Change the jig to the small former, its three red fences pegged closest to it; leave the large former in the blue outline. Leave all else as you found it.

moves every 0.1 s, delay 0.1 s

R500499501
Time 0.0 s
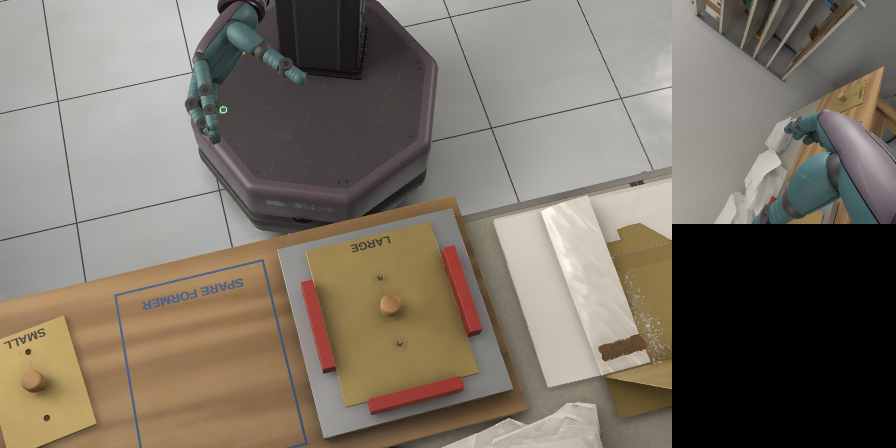C567 R476716383554498416416502446096t515488623i521606624m504606625r487607622l472604602e469633434

hold
Ri501500500r500489501l500498501
Ri502500500m501500500r500458494l502476507
Rm502500500r502437467l506446496
Rm502500500r503449447l507439468
Ri501500500r502476456l505461455
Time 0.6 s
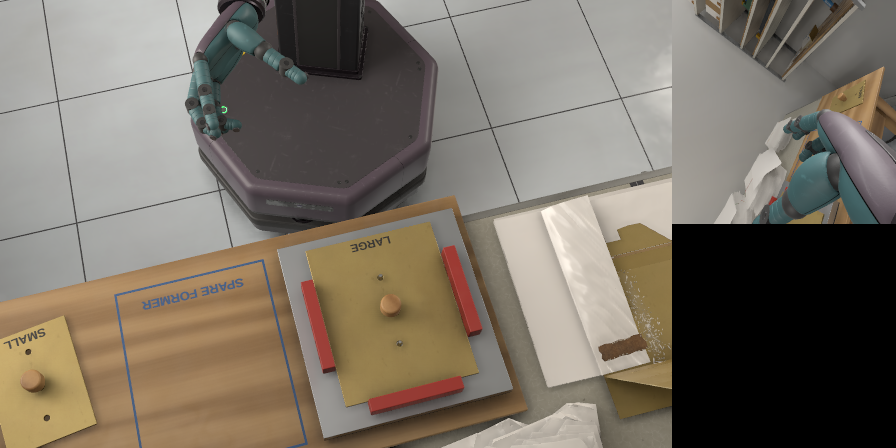C567 R476716383554498416416503446096t515488623i523605624m505606625r488563614l474578609e469633434

Rr501496479l501489465
Rl500501483
Rt500501500i500499500m500499500r500501495
R500501499501500500500t500512501i500485501m500488500l501500497
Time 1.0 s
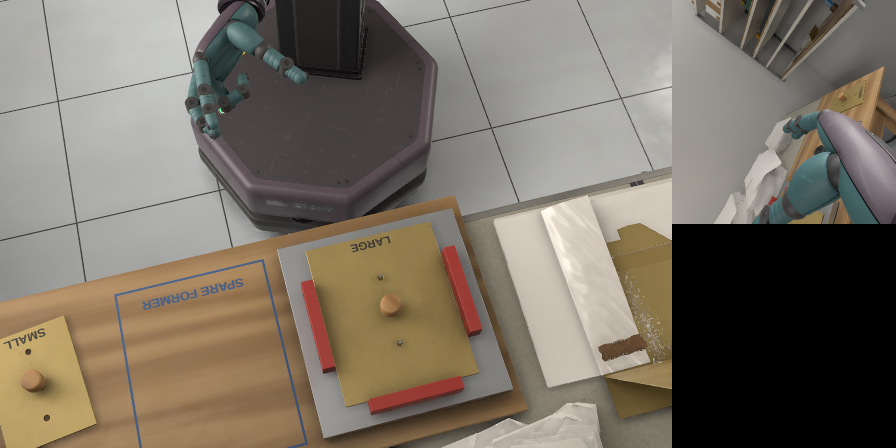C567 R476716383554498416416503446096t515488623i524605624m506606625r490539570l478539563e469633434

R502501496502501501500i500485501
R505503488505501503500t500514501i500487500m500488500
R508506480509502505500t500512500i500489500m500488500
R512509470514504506500t500513500i500488500m500488500
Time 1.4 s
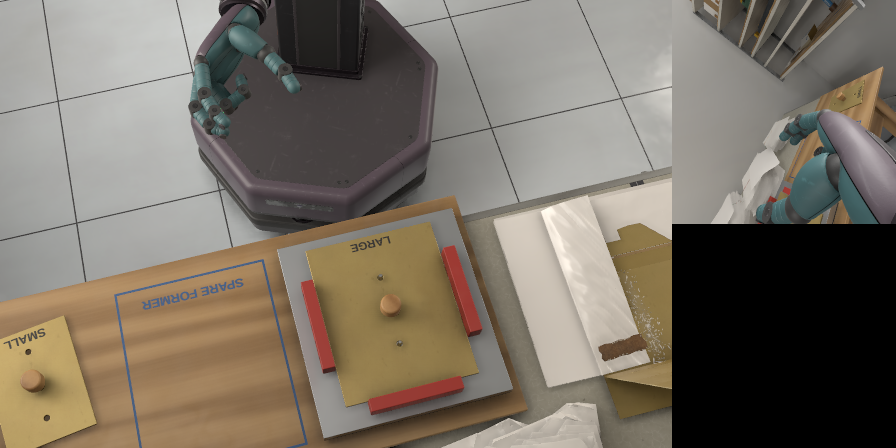C567 R477717381553500415415503447077t515500624i524590625m506594625r490540566l479539560e470632435

R515512463517505508500t500513500i500488500m500488500
R520513459520506509500t500511500i500495500m500488500
R522514457521506510500t500503500i500496500m500495500
R525514458522506510500t500502500m500495500
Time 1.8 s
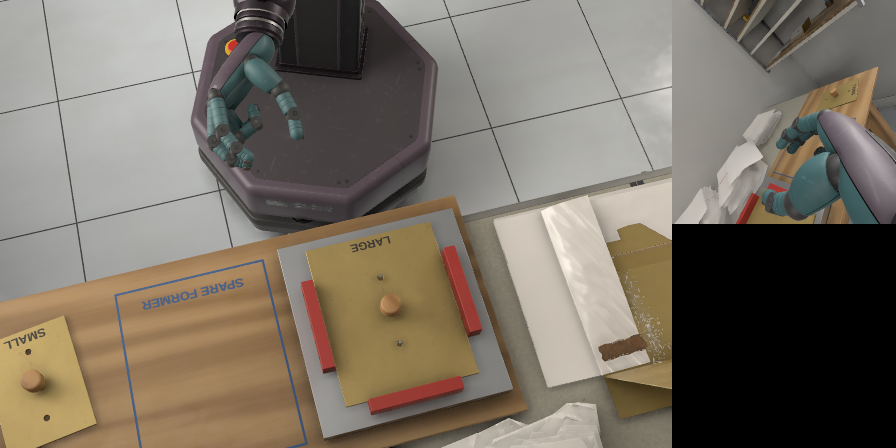C567 R481722370548520415413504452048t515515624i524577625m506579625r490540566l479539560e478627441

R527514459522505509500m500499500
R530514462523505509500t500508499i500496499m500495499r500500498l500500498
R531515464522506509500t500503500i500498500m500498500r500500499l500500499
R534515466522506510500t501510499i500495500m500495499r500500498l500500498
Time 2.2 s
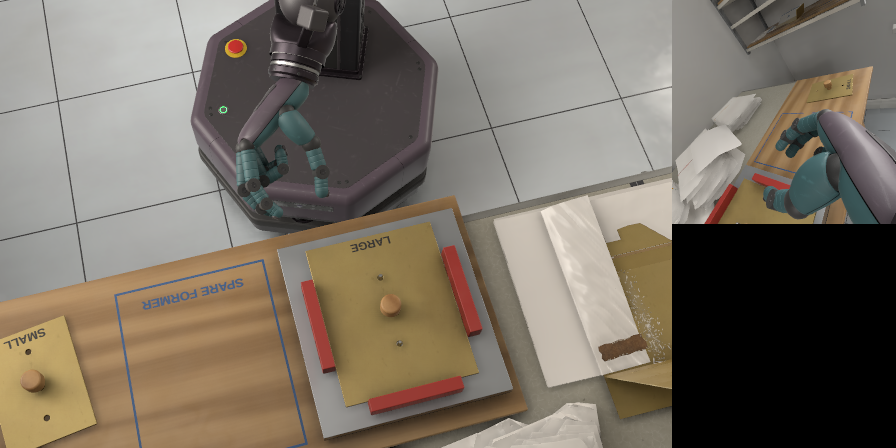C567 R489728355539546420409505459041t515518624i524574625m506575625r490540566l479539560e487625444

R535515468522506510500t500498500i500502500m500502500r500500501l500500501
R538515470522505510500i500502500
R539515472522505509500
R541516475522505509500
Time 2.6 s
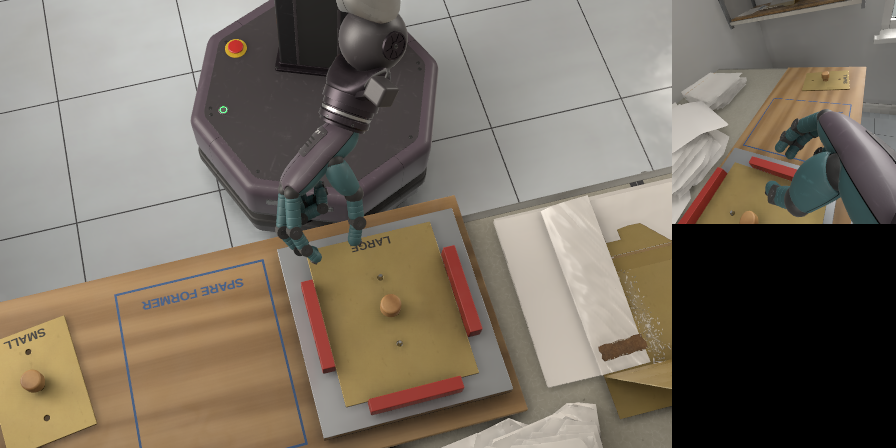C567 R500734344527568432406504466037t515522624i524574625m506574625r490540565l479539559e499628440

R542518478522506509500
R538523484521505508500
R531529489517504507500
R520529494511502504500
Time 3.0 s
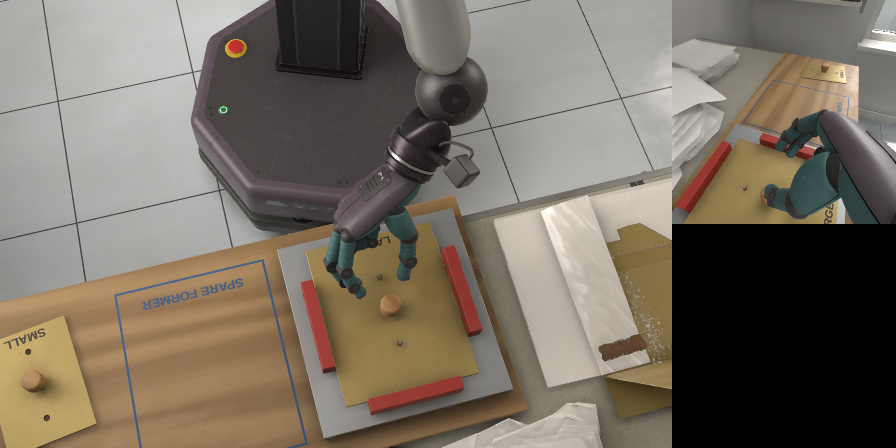C567 R515742336514587452404501474040t515520624i524574625m506575625r490540566l478539560e507639427

R511524497506501502500
R504515499
hold
R499502501
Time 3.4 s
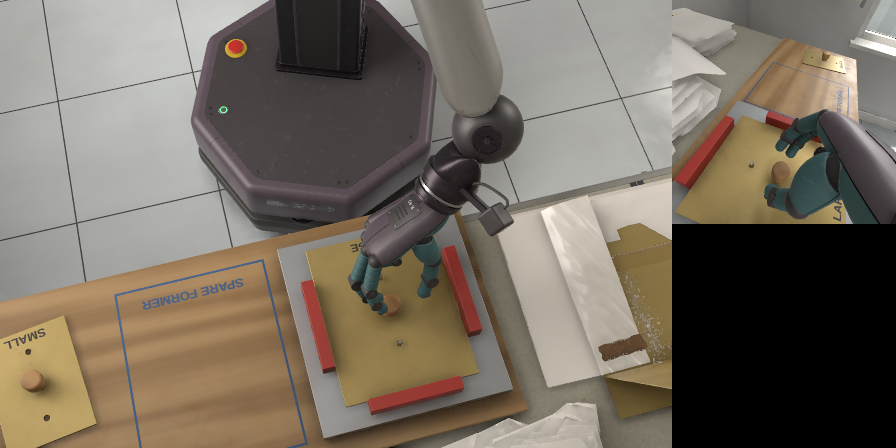C567 R519749334511590459403500475040t515520624i524574625m506575625r490540566l478539560e509644423

hold
hold
hold
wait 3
R499498502
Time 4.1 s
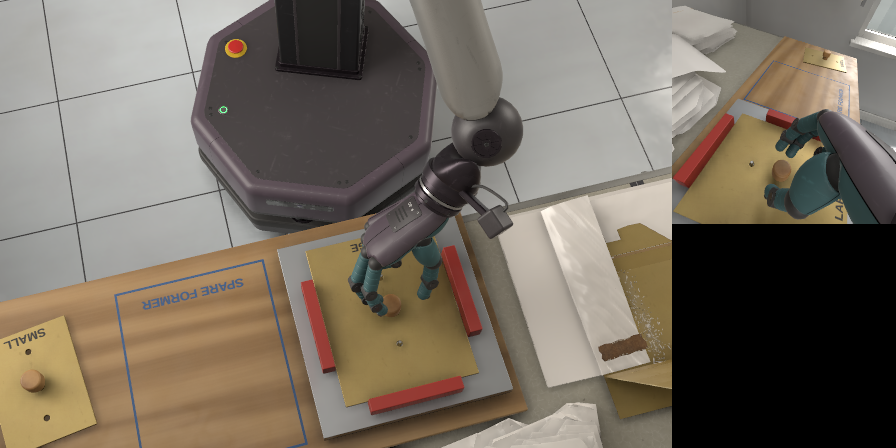C567 R519750335511590459403500475040t515520624i524574625m506575625r490540566l478539560e509645422

hold
hold
R499499501
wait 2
R497502501
R495506502
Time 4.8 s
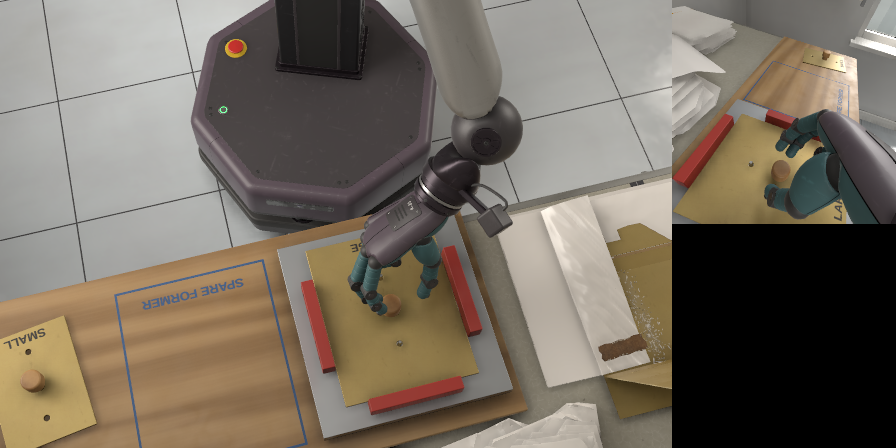C567 R519750335511590459403500475040t515520624i524574625m506575625r490540566l478539560e509644423

R494514502
R495519502500501501500
R496519501
R498515501
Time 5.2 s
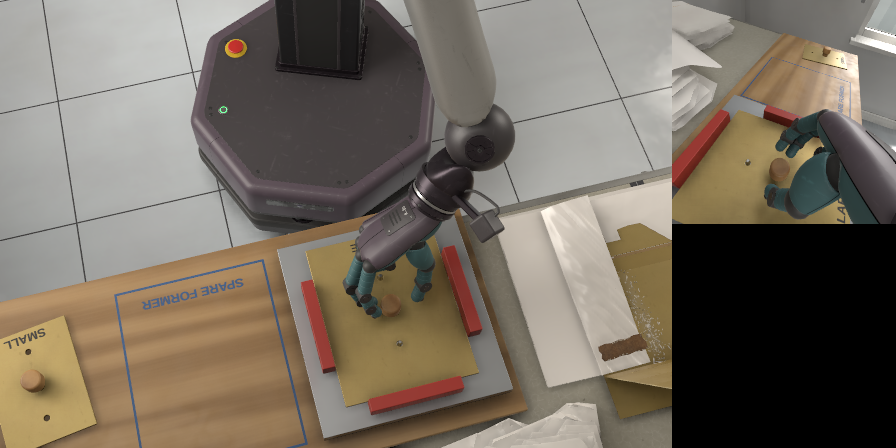C567 R517755335510590459403500475040t515520624i524574625m506575625r490540566l478539560e509646421

R499508501
hold
hold
hold
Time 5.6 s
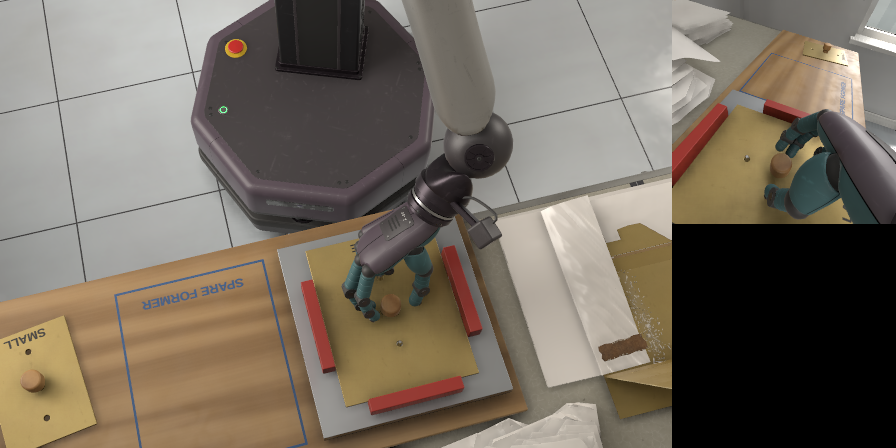C567 R517758335510590459403499476040t515520624i524574625m506575625r490540566l478539560e510648420

Rt501507501i498496501m498495501
Rt500508501i499496501m498496501
Rt501515498i499491498m498492497
Rt502517496i500491498m500492497
Rt503517496i500491498m500492497
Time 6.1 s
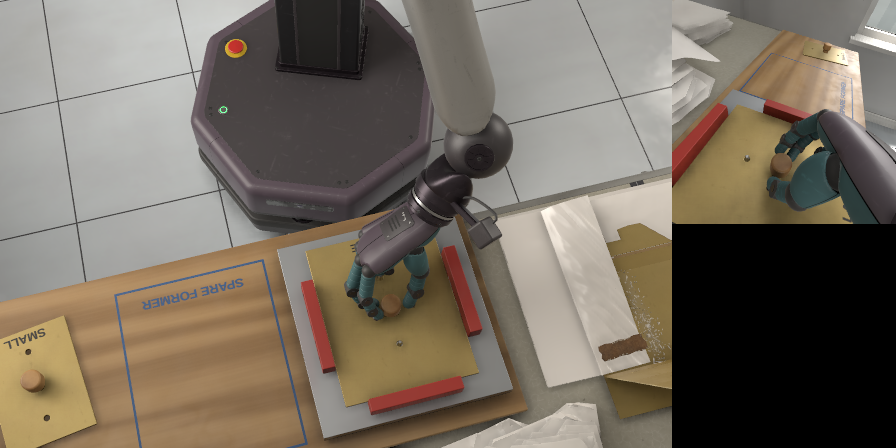C567 R517758335510590459403499476022t516531624i522568625m504568624r490540566l478539560e510648420

Rt502516496i500492498m500492497
Rt501516496i500492498
Rt500517495
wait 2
R499494501m501494498
R499488501
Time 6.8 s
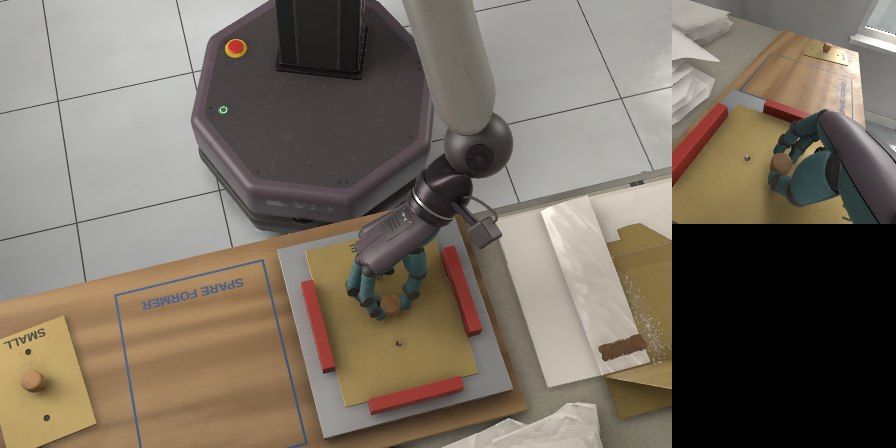C567 R517758335510590459403499476017t517534624i524567625m503566623r490540566l478539560e510648420

R499478501
R499471501
R499465500
R497464500e493483515
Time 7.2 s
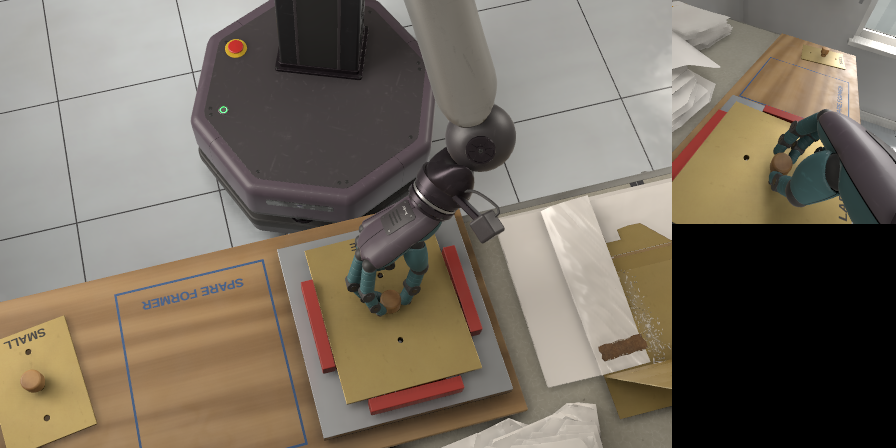C567 R517752335510590459403500476017t516535624i524567625m503566623r490540566l478539560e509645422

R487465497
R475468494
R457477489
R444486485
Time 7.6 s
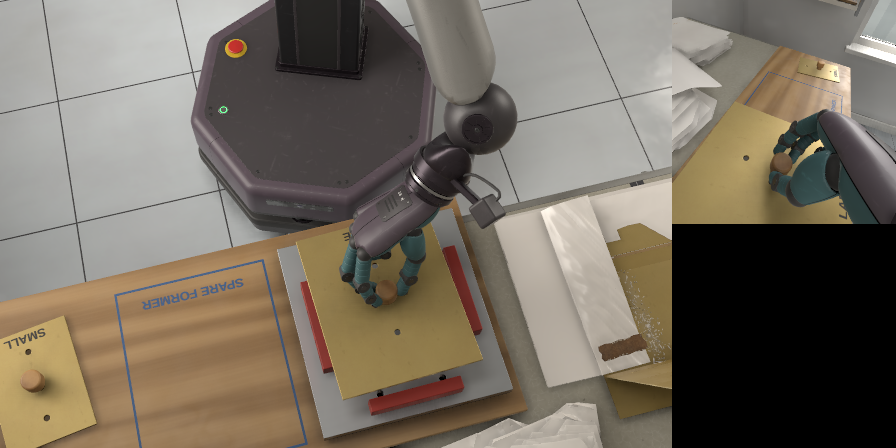C567 R514741334510590459403499476017t516535624i524567625m503566623r490540566l478539560e505640426

R435494483
R431497482
R430498482
R430499481
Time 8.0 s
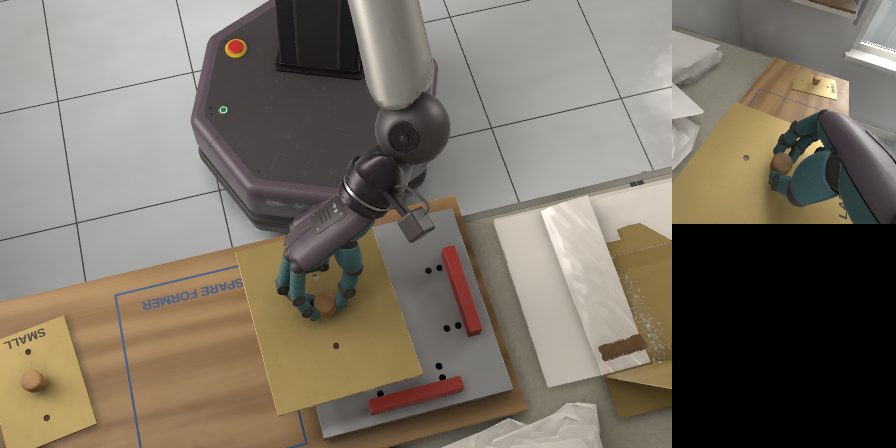C567 R494738328510591459403500476017t516535624i524567625m503566623r490540566l478539560e496638426

R431501481e474508490
R434506482
R444518485
R456532489
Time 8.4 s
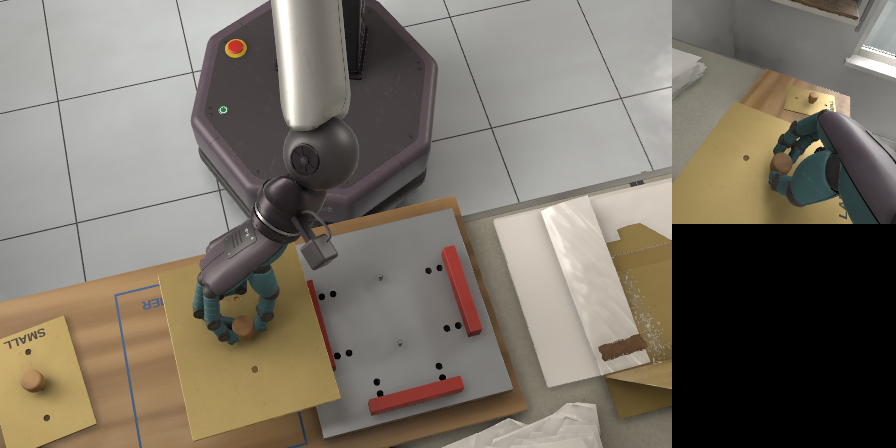C567 R471739321510591459403500476017t516535624i524567625m503566623r490540566l478539560e486640423

R473542494
R487545498
R496536500
R499525501
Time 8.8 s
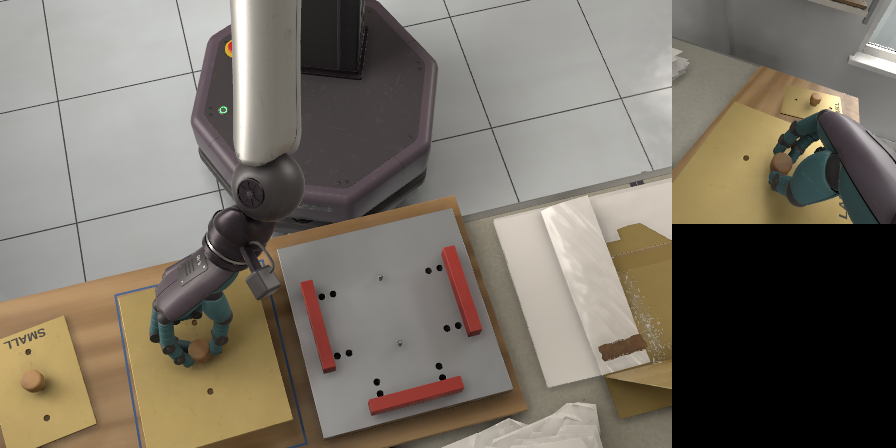C567 R460751318510591459403500476017t516535624i524567625m503566623r490540566l478539560e483648416

R499513501
hold
hold
hold
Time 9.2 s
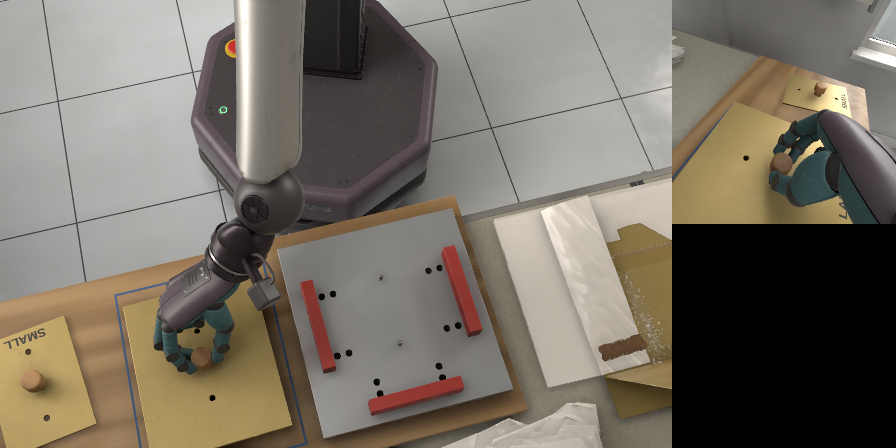C567 R460758318510590459403500476017t516535624i524567625m503566623r490540566l478539560e484652413

R500499501
R500500501501500500500
R501502501503501501500
R501503500504502502500
R501505500505502502500
R501506499505502502500
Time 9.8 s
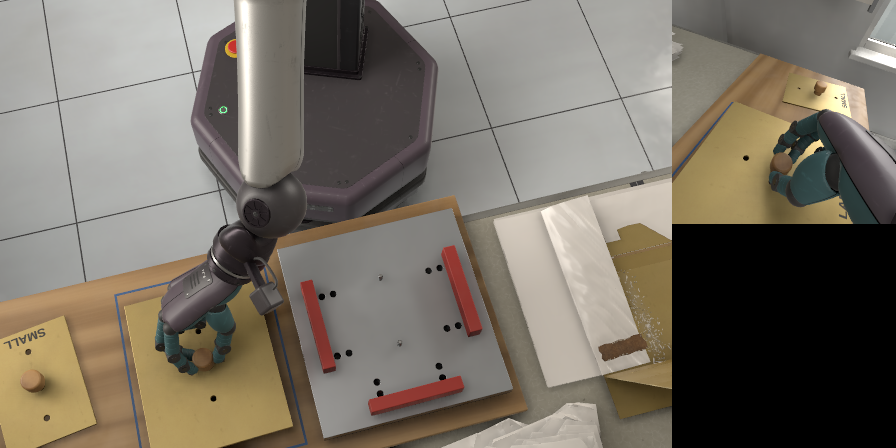C567 R460759318509592461403499477017t516535624i524567625m503566623r490540566l478539560e483653412

R500506500
R500506500502501501500
R500506501
R500506501
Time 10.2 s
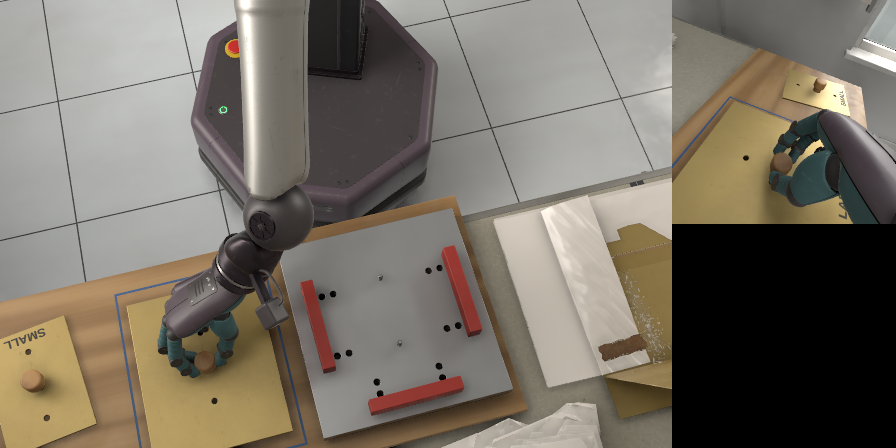C567 R460761318506593465402498478017t516535624i524567625m503566623r490540566l478539560e483655411

R500504501
R499503501
R499499501
hold
hold
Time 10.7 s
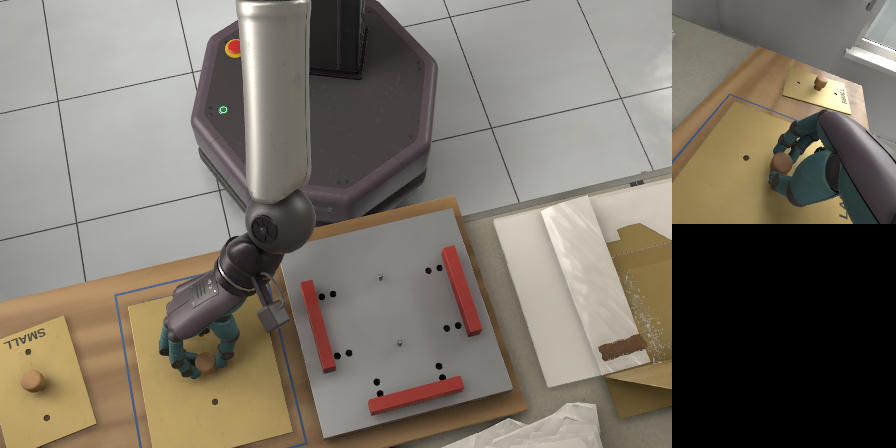C567 R460763318506593465402498479017t516535624i524567625m503566623r490540566l478539560e483656410

hold
R500499501
hold
Rt500512496i499494498m501495498
Rt500504499i500498500m500498500
R500498501t500499500i500501500m500501500
Rt500497500i500503500m500503500
R499497501t500495500i500505500m500505500
R499493501t499485500i499509500m501511501
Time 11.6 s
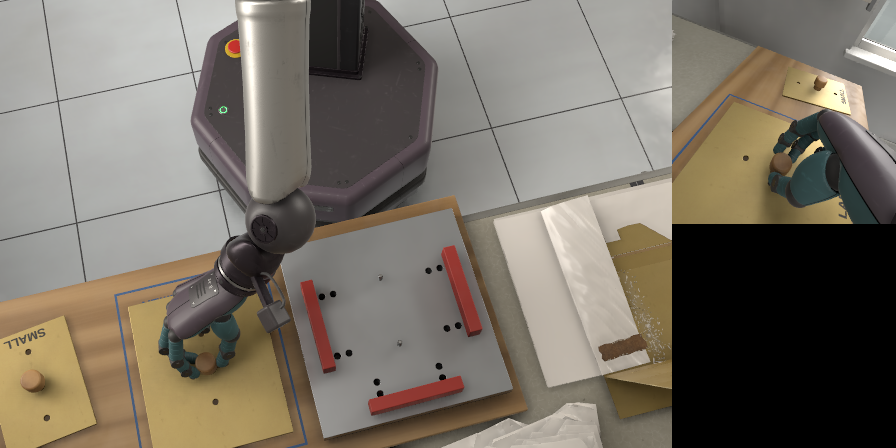C567 R460762318506594465402498479021t516533624i524569625m503568623r490540566l478539560e483656410

R499487501t499487500i499505500m502508501
R497477501t499491500i500501500m502503501
R492469501i500499500m502498501
R476470499499498499500
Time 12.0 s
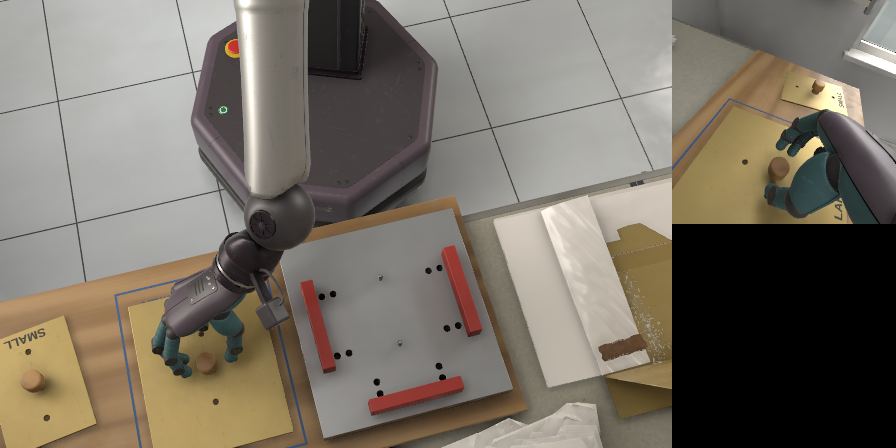C567 R460759318506594465402498479042t515520624i524575625m505577624r490540566l478539560e482654412

R459476497498496499500
R442485496498494498500
R435492495497493498500
R431496495497494498500e459508505
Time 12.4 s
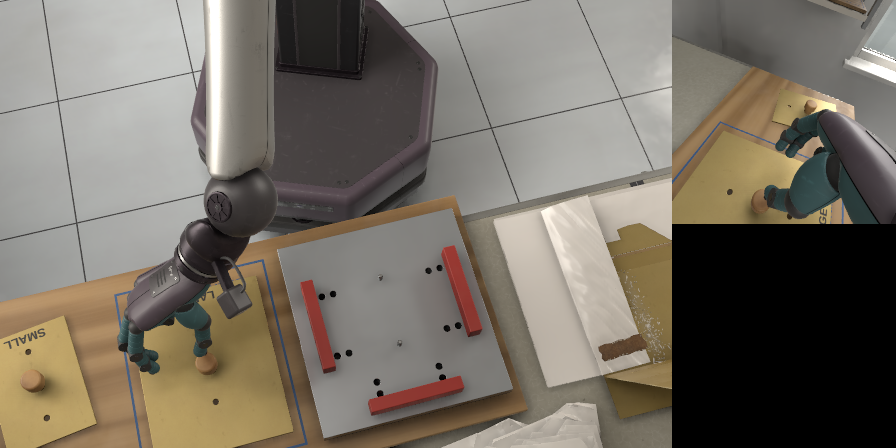C567 R449750317508593464403499475041t515519624i524575625m506575625r490540566l478539560e475650415

R431498495496494499500
R431498494496494499500
R433498495496493499500
R439503496497494498500
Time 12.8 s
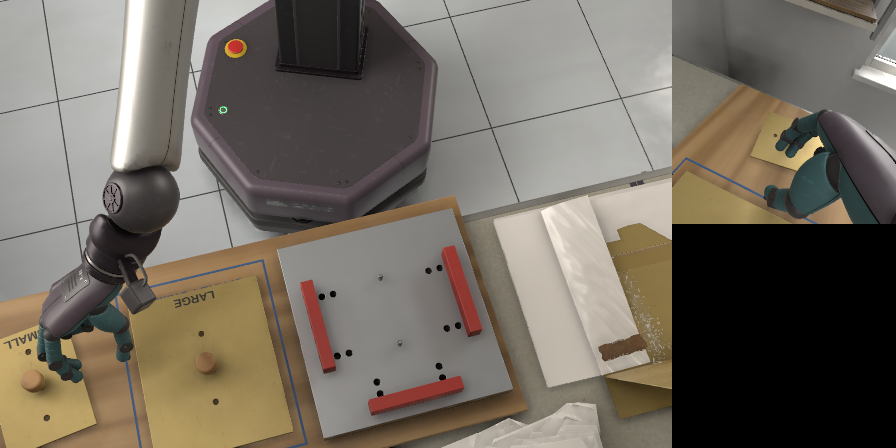C567 R427749314513592462405500468041t515519624i524575625m506575625r490540566l478539560e460653417

R450507497497495499500
R467511498
R482512499
R493509500
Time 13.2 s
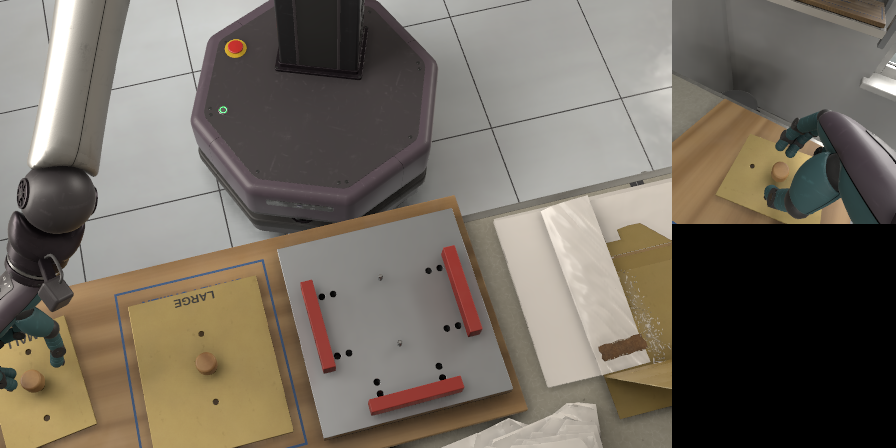C567 R409751313516590460407500462041t515519624i524575625m506575625r490540566l478539560e445661420

hold
R500501501
hold
hold
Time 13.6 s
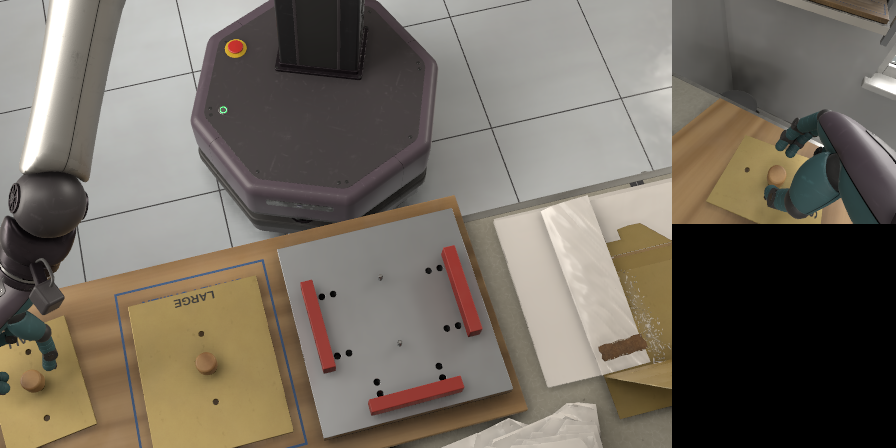C567 R407754312516590460407500462041t515519624i524575625m506575625r490540566l478539560e444663419

hold
hold
R502499501
hold
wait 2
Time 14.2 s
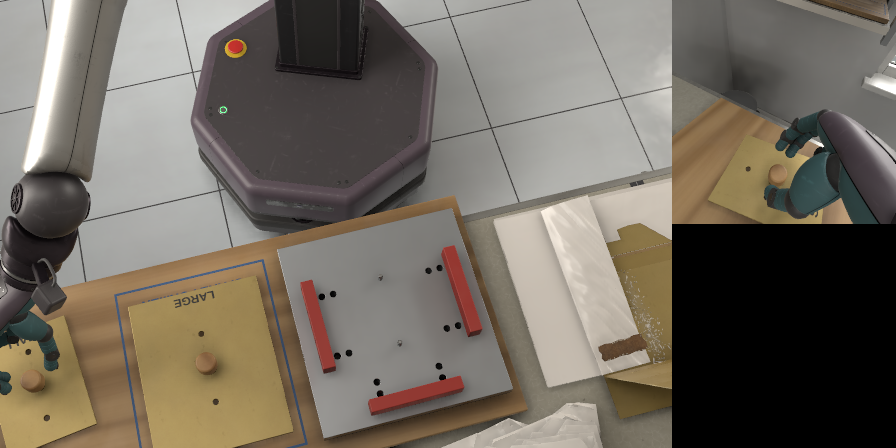C567 R407754312516590460407500462041t515519624i524575625m506575625r490540566l478539560e444663419

hold
R500503500
R500508500
R500516500500500499500
R500521500e503512491
R500521501e503512491
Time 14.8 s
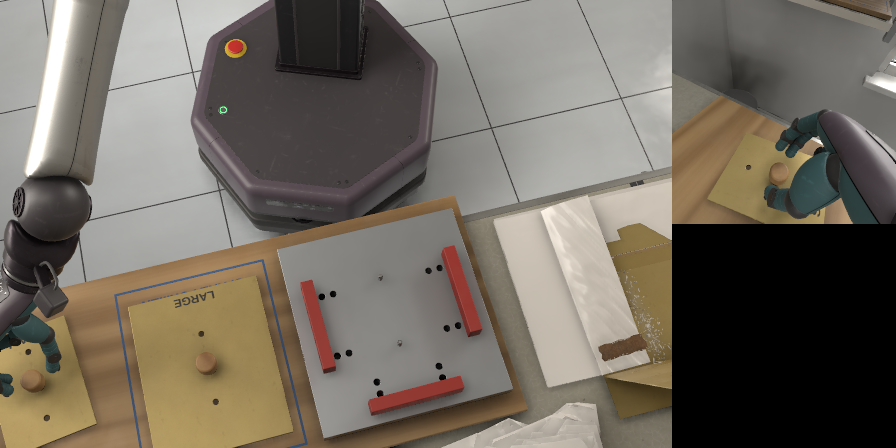C567 R407756312517590460407500462041t515519624i524575625m506575625r490540566l478539560e444664418

R500517501
hold
R500504501
hold
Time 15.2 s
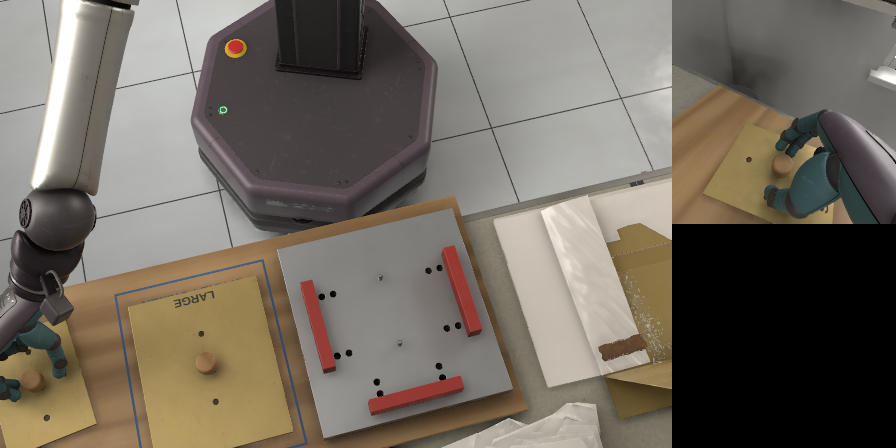C567 R407763312517590460408501462041t515519624i524575625m506575625r490540566l478539560e445667416

hold
hold
Rt501507500i497496500m498495500
Rt500509501i499496501m497496501
Rt502516498i500491498m498492497
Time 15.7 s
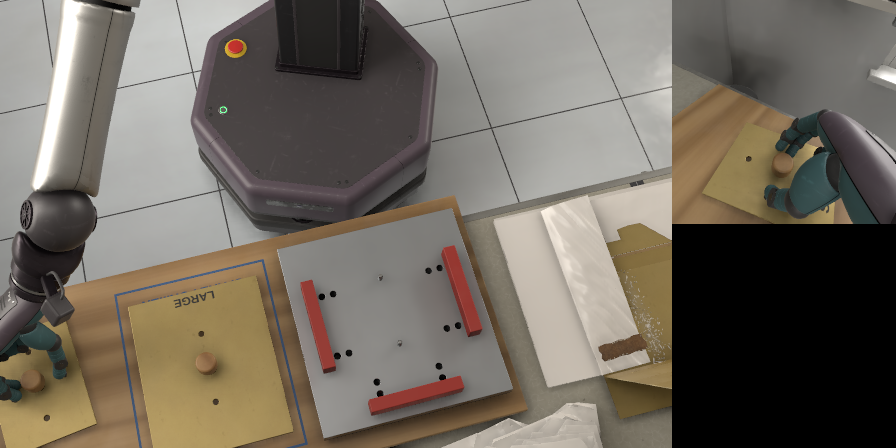C567 R407763312517590460407501462036t515522624i522573625m505572625r490540566l478539560e445668416

Rt502517497i501491498m499492497
Rt503517496i500492498m500492497
Rt502517495i499492498m501492497
hold
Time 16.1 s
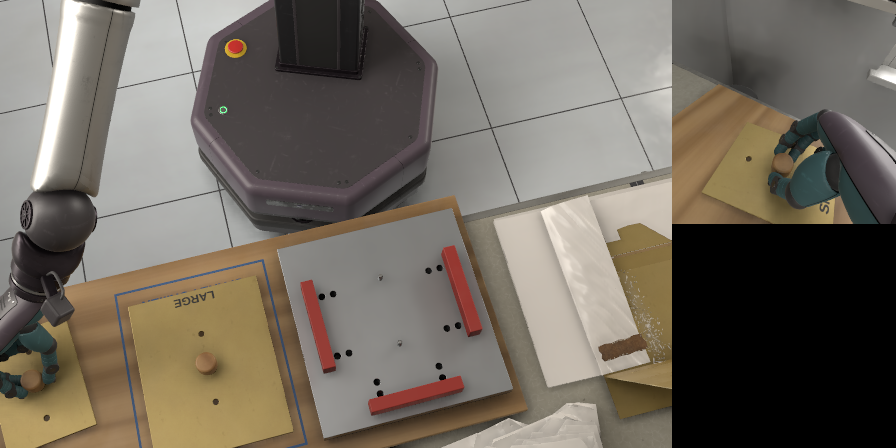C567 R407763312517590460407501462019t517533624i523567624m503567623r490540566l478539560e445668416

Rt500517495
Rt499518494
hold
Rt500517494i499492497
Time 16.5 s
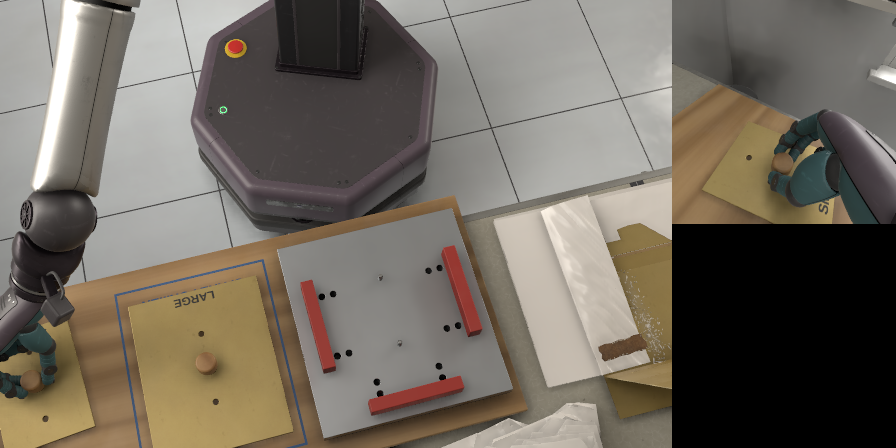C567 R407763312517590460407501462017t517534624i523567624m504567623r490540566l478539560e445668416

hold
hold
R500494501
R500487501
R501475501
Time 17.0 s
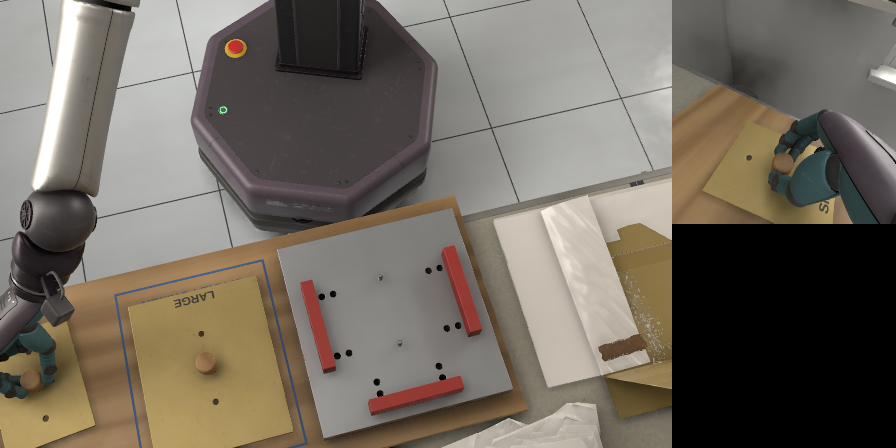C567 R407762312517590460407501462018t516534624i523567624m504567623r490540566l478539560e445667416

R503464502
R513455503
R525454506
R542464509500501500500e530464508
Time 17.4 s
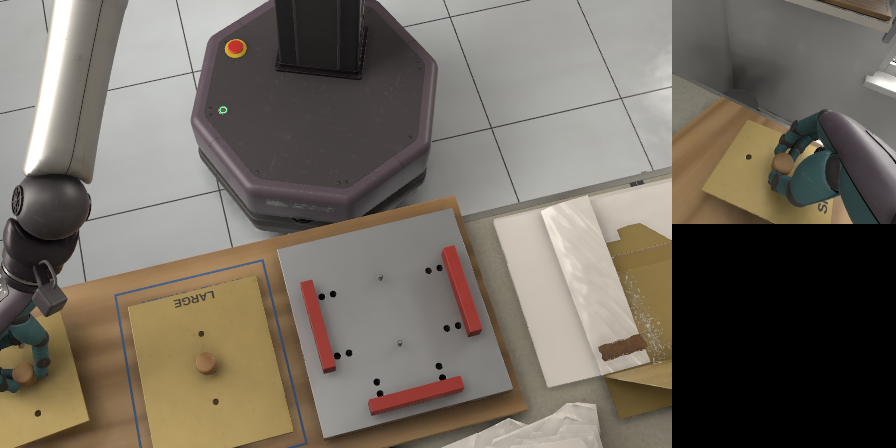C567 R409751313517590460407500462017t516534624i523566624m504567623r490540566l478539560e446659421

R554477512500502500500
R563489513500502500500
R566495514500503500500
R567498515
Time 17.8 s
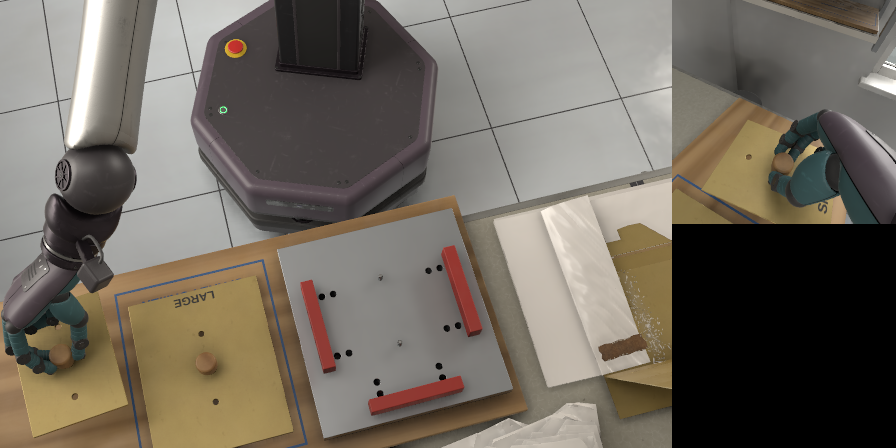C567 R427743316516590459407500464017t516534624i523566624m504567623r490540566l478539560e461648422

R568499515500503500500
R567499515e546485502
R568499515500502500500
R567499515500502500500
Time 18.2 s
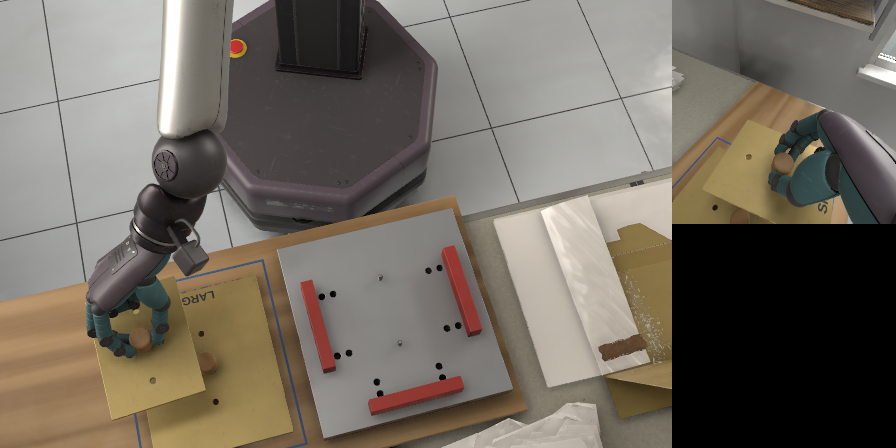C567 R447743320515590459406500467017t516534624i523566624m504567623r490540566l478539560e472643422

R567499515500503500500
R567499515
R567500515501502500500
R567499515501502500500
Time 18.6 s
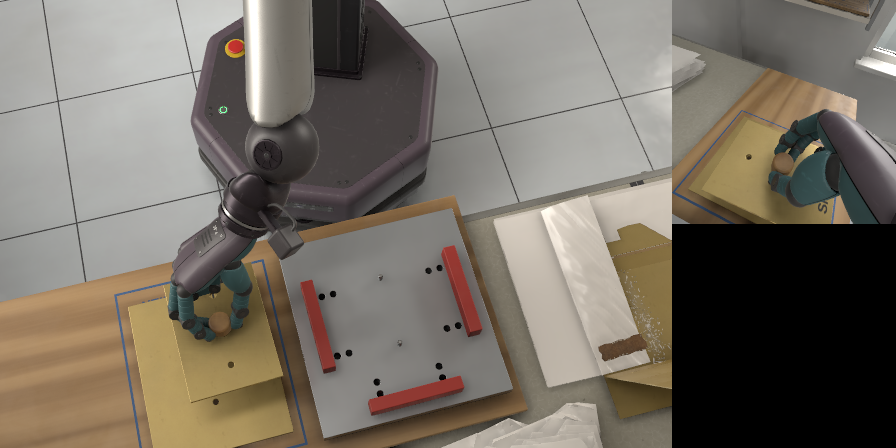C567 R469743325514590458405500469017t516534624i523566624m504567623r490540566l478539560e485639424

R567499514500502500500e532499503
R568499515500503500500
R567500515
R566501515500502499500
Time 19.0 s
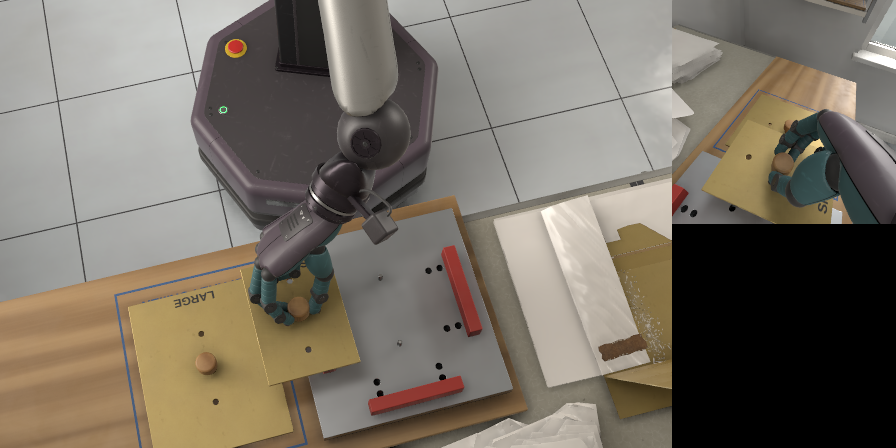C567 R492743329512590458404500472017t516534624i523566624m504567623r490540566l478539560e496639425

R562504514500502499500
R549514511
R533524508500501500500
R517527504
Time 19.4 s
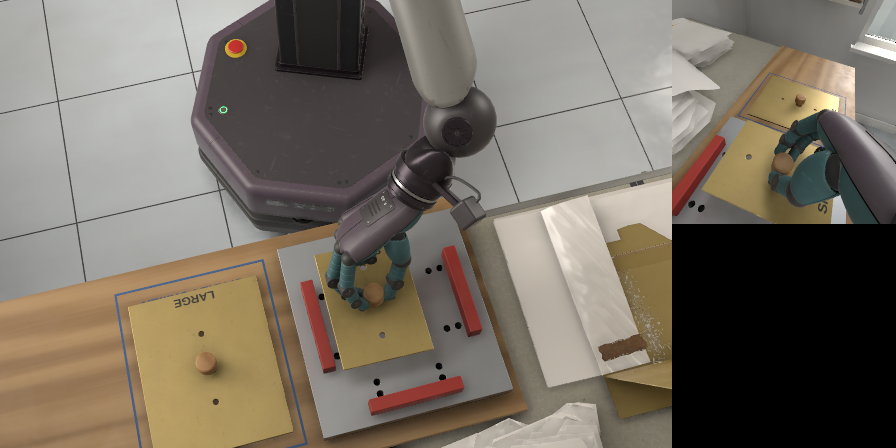C567 R513744334512590457403500474017t516534624i523566624m504567623r490540566l478539560e505641425

R507521502
R501512501
hold
hold
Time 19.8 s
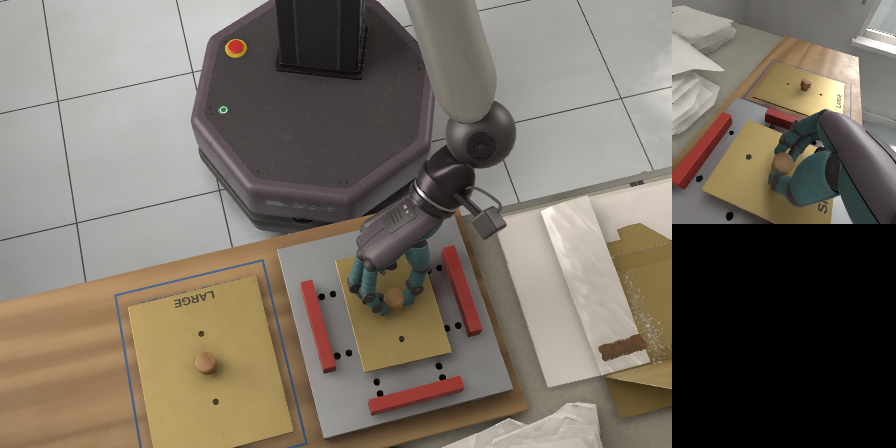C567 R518752335511590458403500475017t516534624i523566624m504567623r490540566l478539560e509645422

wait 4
R498499501
hold
hold
R499499501501500500500
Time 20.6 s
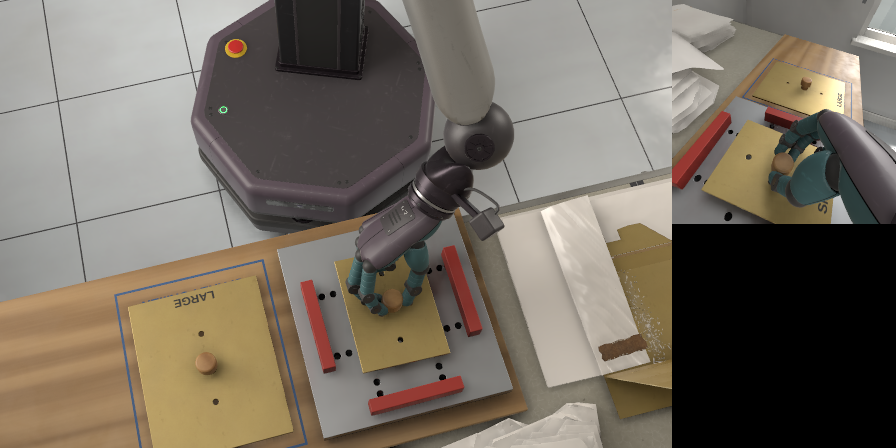C567 R518753335511590458403500475017t516534624i523566624m504567623r490540566l478539560e509646421

R499500501502499500500
R499502501503499499500
R498504501503499499500
R499505501503499499500
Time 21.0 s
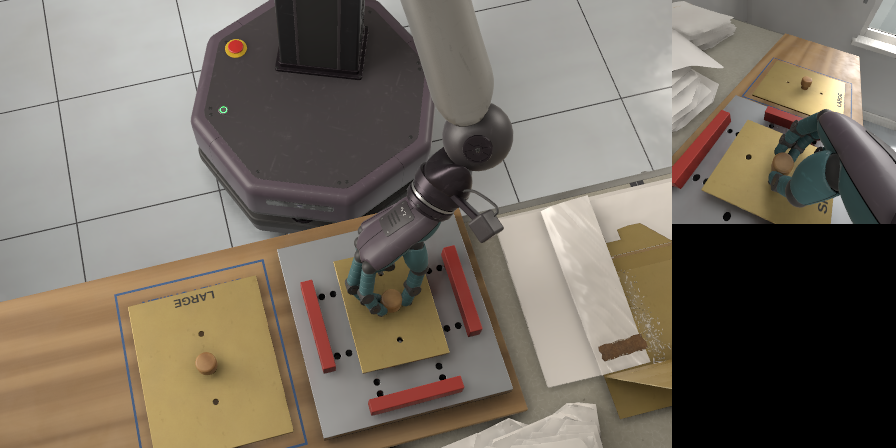C567 R517753335512591459403501474017t516534624i523566624m504567623r490540566l478539560e508646421

R499505501
R500505501
R499505501
R499505501e506504499
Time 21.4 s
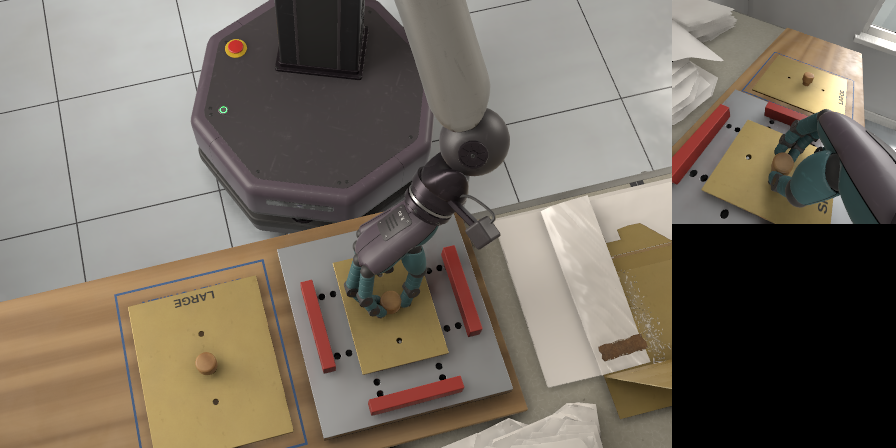C567 R517755335513592462404502473017t516534624i523566624m504567623r490540566l478539560e507647420

R499505501e506504499
R499505501e505504498
R499505501
R499504501
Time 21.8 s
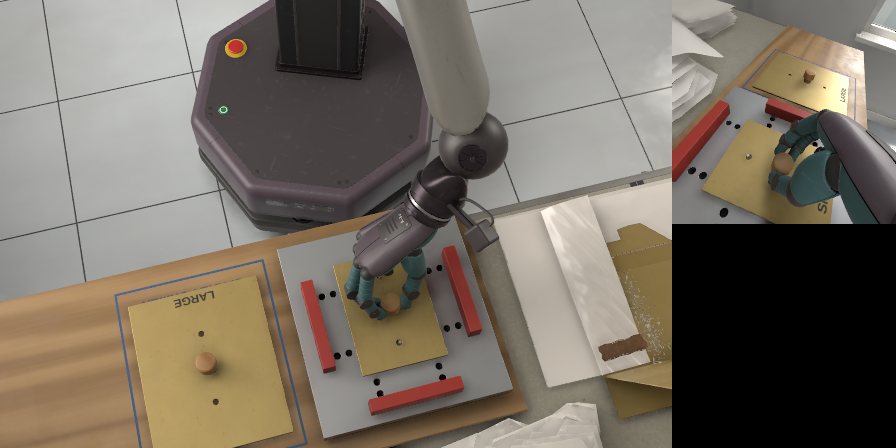C567 R517758335513592462404502473017t516534624i523566624m504567623r490540566l478539560e509648420

hold
hold
R499499501
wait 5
Rt500513496i499494498m500494498
R499498501t500504499i500498500m500498500
Rt500499500i500501500m500501500
R499497501t500497500i500503500m500503500
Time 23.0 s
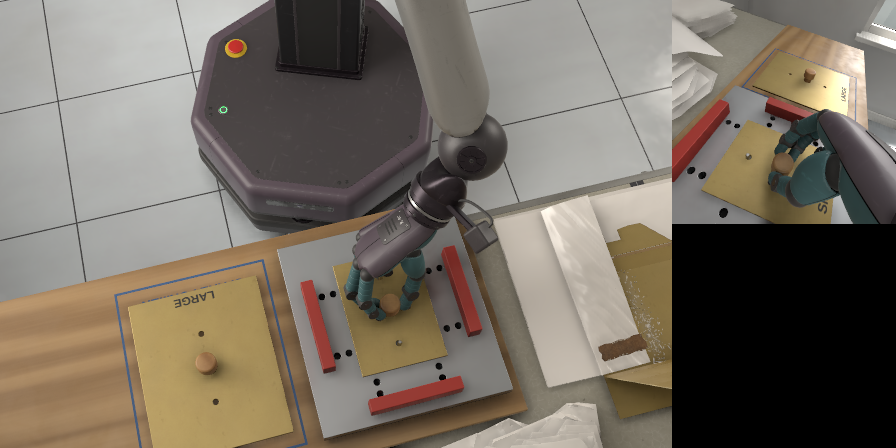C567 R517758335513592462404502473019t516533624i523567624m504568624r490540566l478539560e509648419

R500492501t500495500i500505500m500505500
R500486501t499488500i500508501m501508501
R505476502i500505501m502504501
R512469504500500501500t499493500i500500501m502500501
